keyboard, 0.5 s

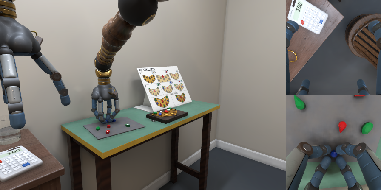R -187 300 879, 0 100 0, -99 0 17, 22, tips 0 -21 179, 21 1 179, 0 21 179, -21 0 179. L -282 100 380, 0 100 0, 78 0 63, 195, tips 0 110 179, 110 0 179, 0 -110 179, -110 0 179. Camera 323, 0 20 98, 100 0 0

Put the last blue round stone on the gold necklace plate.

R> x11 thumb 0 6 -2 index -7 0 -3 middle 0 -7 -3 ring 7 0 -3
